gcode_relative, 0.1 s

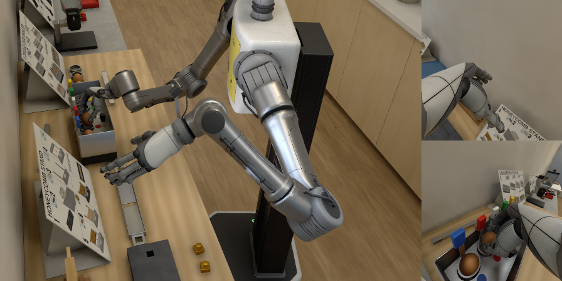R 633 -109 155, 38 21 -90, 62 -78 8, 28, tips 15 27 134, 26 70 135, 6 74 135, -12 47 60. L 427 478 495, 74 -36 -56, -41 -91 5, 104, tips 9 10 133, 25 -112 135, 6 -113 135, -11 -113 131. Base. Camera 295 1324 1267, -7 -76 -65, -100 4 6

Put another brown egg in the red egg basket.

T1 G91 G1 X0.5 Y0.0 Z-0.9 A0.0 B0.0 C0.0 S13.5
